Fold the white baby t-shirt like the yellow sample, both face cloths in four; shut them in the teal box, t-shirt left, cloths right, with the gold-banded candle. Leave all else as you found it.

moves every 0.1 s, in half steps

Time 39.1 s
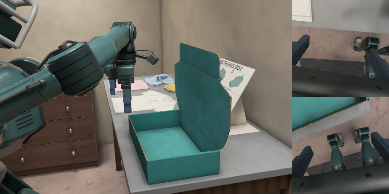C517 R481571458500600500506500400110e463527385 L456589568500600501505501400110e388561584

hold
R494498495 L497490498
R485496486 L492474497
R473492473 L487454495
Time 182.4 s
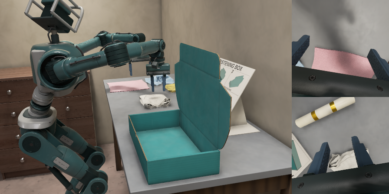C517 R509596584500600500400500495042e469540521 L486596679499600500402499478110e426543724

R502500507500504500495e503492510 L497500495498496499460
R506500515500510500500 L493500489497488498460
R511498524500516497500 L490500484498480496460
R515500530498520496500 L488502480497474495460
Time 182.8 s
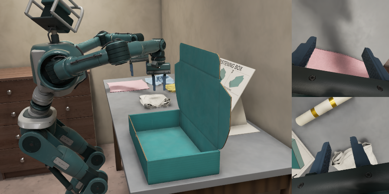C517 R511596588501600499400501504037e470539524 L484596677502600499405501468082e425543725

R515500532498522496500 L487502477494472495460e491494505
R516500535498522496500 L486504479494472495460
R513500535498522496500 L487504477495472496468
R513500535498522496500 L490504477495472496500
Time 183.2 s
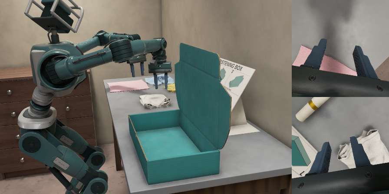C517 R514596595503600497402504520037e472538531 L481597672506600496414503449046e424542726

R513500535500522497500 L492504478495472493500
R512500537500522497500 L492506478495472493500
R509500537498522496500 L492506478494472495500
R509500537497522498500 L492508478495472496500
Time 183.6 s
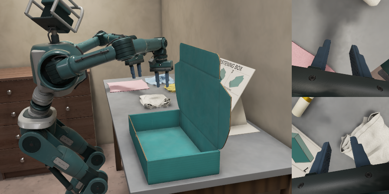C517 R516596603505600496406506535037e474538540 L480598668511599494426504433037e424542726

R509500537497522498500 L494508478495472496500
R507500536498522496500 L496508479494474495500e502496497
R506500535498522496500 L499508479495474493500e502492497
R504500537498522496500 L500508480495472493500
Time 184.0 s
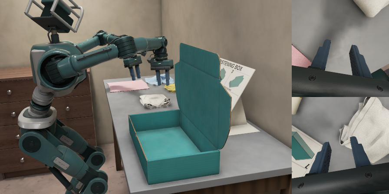C517 R517596611506600493413509549037e475537548 L479599663516599494441504420037e424542725

R502500537498522496500 L502508478495472496500
R502500537498522496500 L503508480495472496500
R500500538500522497500 L504508478492472497500
R499502540500522497500 L504510478490472497500
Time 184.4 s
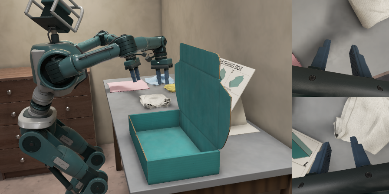C517 R517596617507599491422511561037e475537557 L480601659519598493456502410037e426542724

R497506543498522496500 L507508478490474497500
R497510546498522496500 L506508477491474498500
R496512550498522496500 L509510476491474498500
R495516552498522496500 L509512476490472497500
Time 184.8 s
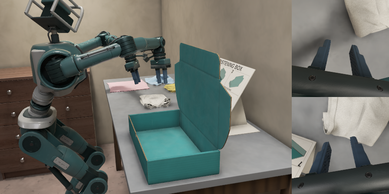C517 R516598628508599488434514574037e475539568 L482603654523597491477496403037e429543722

R493520551498520496500 L509512476490472497500e511500489
R495522549499520494500 L509512476488474499500e511500489
R495524549499522494500 L510512475488474499500
R495528549498522496500 L511516476490474497500
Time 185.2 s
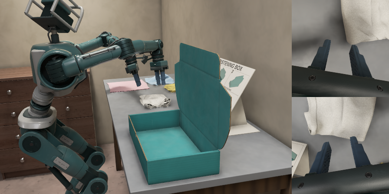C517 R515603639509599486447517583037e472543580 L484606649526596488497489401037e431543720

R495532545498522496500 L510520477491474498500
R495532539498522496500 L510520477491472498500
R496534535498522496500 L512522479490472497500
R495536529498522496500 L512524481490474497500
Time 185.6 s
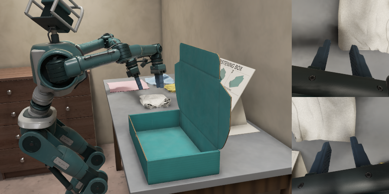C517 R514610647509598483461519590037e467550592 L486610644530594487516482403037e435546717

R496538522498520496500 L511528483488474499500
R498540516498516496500 L511530486491476498500
R500540510 L509536489496486499500e513512487
R501534506 L508538493
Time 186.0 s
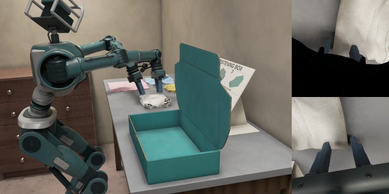C517 R513618649509598481470521593037e463557600 L488617642533594487529477407037e437549714

R500520500 L505526497
hold
hold
hold
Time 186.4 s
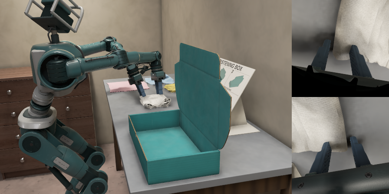C517 R513619649509598481470521593037e463558600 L488619642533594487529477407037e438551714

R502506501501502498500 L500506500
R502512501 L500510500498500499500
R501518498 L500514500
R501516498 L500514500
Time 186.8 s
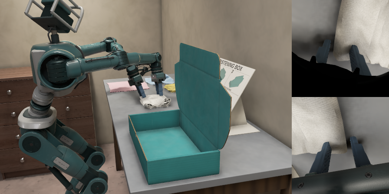C517 R513622649510598482471520593037e463559600 L489621642533593486528476407037e438552714

R501510498 L500510500
R500504500498500499500
hold
hold
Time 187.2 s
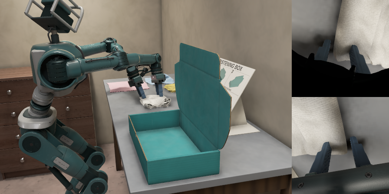C517 R513623649510598481471521593037e463560600 L488622642533593486528476407037e438552714

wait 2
R500504500 L500502500
R501506498 L503506500
R501508498 L503508500
R501508498 L504508498
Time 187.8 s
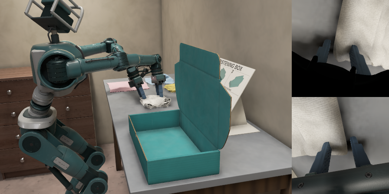C517 R513624649510598481471521593037e463560600 L489623641533593486528476407037e439553714

R501510498 L502508497
R501510498 L501508498
R501512498 L503508500
hold
hold
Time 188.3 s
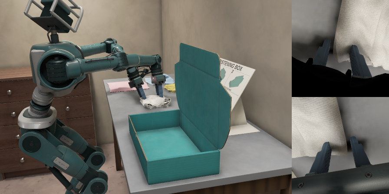C517 R513624649510598481471521593037e463561600 L489624641533593487528476407037e439553713

hold
R501512498499500502463 L503508500499498502463
hold
R502510494
hold
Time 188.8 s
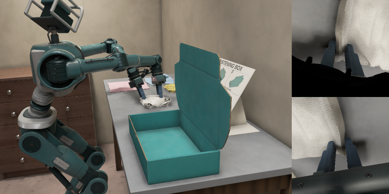C517 R514625649510598481471521593015e463561600 L489624641533593486529476407016e439554713

R500510500500500500500
hold
L500510503502500501500
hold
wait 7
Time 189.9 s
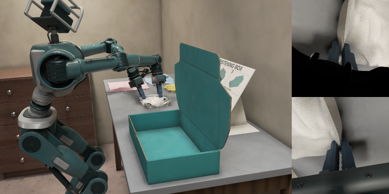C517 R514624648510598481472522593006e463561600 L489623641534593486529476407007e439554713

R498494499502498504500 L498498499506500502500
R498478496502496504500 L498486496509498505500
R500464487503498502500 L500472487509498505500
R500458480504500501500 L500462480508500503500
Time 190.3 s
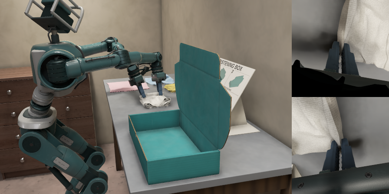C517 R514619647509598482470520593006e466557596 L489619639532594491530481407007e441551710

R503452474506502502500 L500452474506502502500
R502450471508502503500 L502450471506502502500
R502448468508502503500 L501448470506502502500
R503448467508502503500 L502448468509502502500e514462460
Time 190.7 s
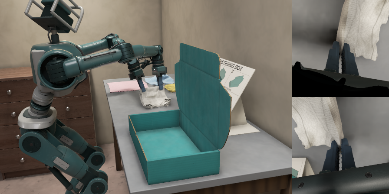C517 R514609641507599487471514595006e471548585 L490609633530595495529486405007e444546705

R503448467509502505500 L502448468510502503500e513460457
R504448465509504505500 L502450468510504503500
R503450467509504502500 L499450472509504502500
R499452472509504502500 L497452475509506502500
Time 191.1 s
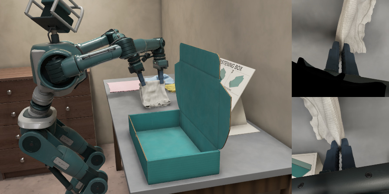C517 R515598634505600494473507596006e474541574 L490598627528596501527493404007e446538696

R499452476508506503500 L496452479506506502500
R496452479506508502500 L495452483506508502500
R495454481503512502500 L491452488506512502500
R492452478503514502500 L489452491506516502500
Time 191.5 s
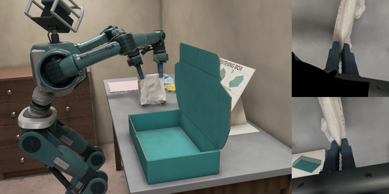C517 R514588629503600497480504598006e474536567 L489588624527596503520498402007e446533692

R490452477505518504500 L487454495503518502500e490474497
R487452477505522504500 L484454498503520502500
R486456479502524504500 L483456499503524502500
R485460480502524504500 L482460501503526502500
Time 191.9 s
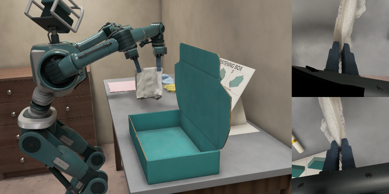C517 R512580625501600499493501600006e473531561 L486580623526597501507500400007e444529692

R484466482502524504500 L483466505502524501500
R482468484502524504500 L483468505502524501500
R481472485500526503500 L484472508500524503500
R481474488500526503500 L484476510500524503500
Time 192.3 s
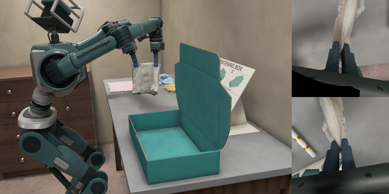C517 R508572621498600501513500599006e472528557 L482572625525597497487500401007e442527695

R480476490499526504500 L483476512500526503500
R479478488501526506500 L483476512500528503500
R477478490501528506500 L485478513500528503500
R477480490502530504500 L485482516500528503500
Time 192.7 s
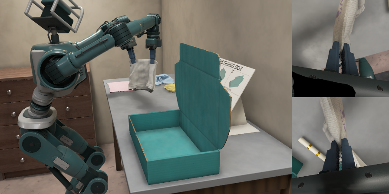C517 R503568619495600502532500595006e470525553 L479568627522597493468500405006e440527699

R473480492502530504500 L485482516502530504500
R473482492502530504500 L485482516503530502500
R473482492501530506500e489480481 L486482515502530501500e489498517
R473484492501530506500 L485484516500530503500
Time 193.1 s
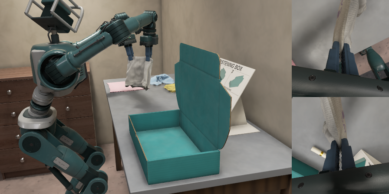C517 R498564617493600504551500586006e469521549 L476564630519598489449500414006e438528703

R472486493502530504500 L485484516500530503500
R471486492503530502500 L486488515502530501500
R469486494503530502500 L487488513502530501500
R469486494502528504500 L487488513503530502500
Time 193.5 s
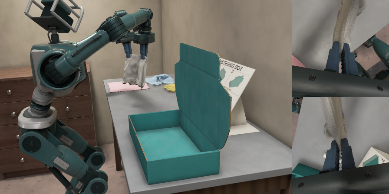C517 R492561616492599507568500573006e466518544 L473561633515598486431500427006e437529706

R471488495502528504500 L487490513503528502500
R471490495502530504500 L489490511502528501500
R468490495503530502500 L489490511502530501500
R467490497503528502500 L490490513502530501500
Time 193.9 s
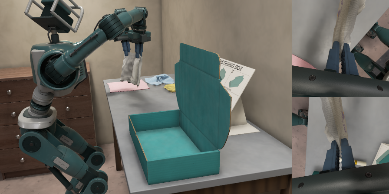C517 R485559615492599511582500557006e464516540 L470559636511598485418500443006e436531708

R468488498503528502500 L490490513502530501500
R467490500503530502500 L489492511502528501500
R466492498503530502500 L489492511502528501500
R466494498502530501500 L490494510502530501500e496500505
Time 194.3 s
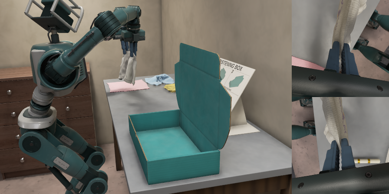C517 R478557614493599515592500539006e461513535 L468557638507598484408500461006e436532710

R469494501502528501500 L491494508502528501500
R470494502502524501500 L491496508502524501500
R477496500502518501500 L494498508502518501500
R484498500502514501500 L496498505502514501500
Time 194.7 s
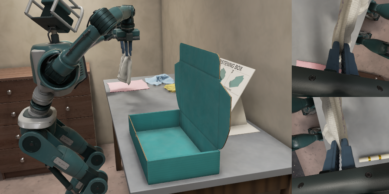C517 R473556615496599517597500524006e457510533 L466556640504599484403500476006e435532710

R492500501
L500500500500504500500
hold
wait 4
R500498500500502500500
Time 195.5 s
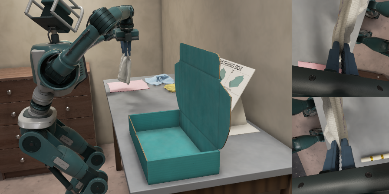C517 R472556615495598517597501522006e457510532 L466556640503599483402499479006e436533710

hold
hold
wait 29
B500498500
B500494500
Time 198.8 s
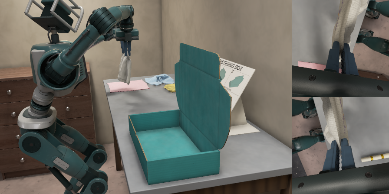C517 R472556615496598517598501522006e457510532 L466556640503599483402499478006e436533710

B500491500
B500488500
B500486501
B501483501
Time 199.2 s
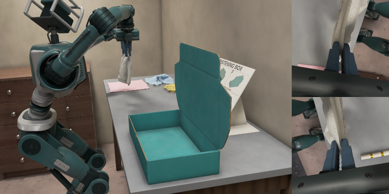C517 R473556610496598517598501522006e458510528 L467556635503599483402499478006e436533706

B501480501
L500500500 B501478500
B500475500
B500473500
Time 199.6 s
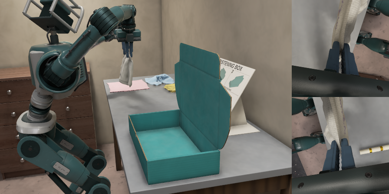C517 R475556602496598517598501522006e460510519 L469556627503599483402499478006e438533697

B500471501
B501469501
B501466501
B501464501
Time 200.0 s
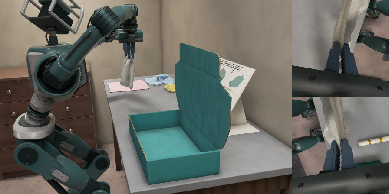C517 R478556589495598517598501522006e463510507 L472556614503599483402499478006e441533685

B501463501
B501462501
B500461501
B500460501
